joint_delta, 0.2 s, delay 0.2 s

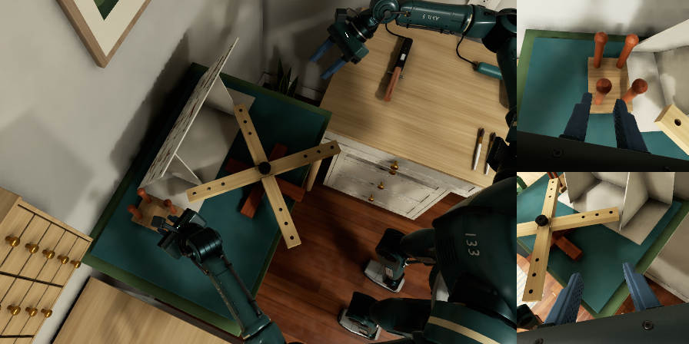R joints 84 65 -79 89 -64 55 -40, 568 -279 217, 43 61 -67, 82 -58 0, 51. L joints 69 38 -66 68 53 -54 -155, 713 275 124, 69 -6 -72, -11 -99 -2, 28. Torso joints 467. Base. Camera 374 374 1117, 19 -32 -93, -87 -49 -2

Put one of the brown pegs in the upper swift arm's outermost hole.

L491439496382508560451500 B500500500
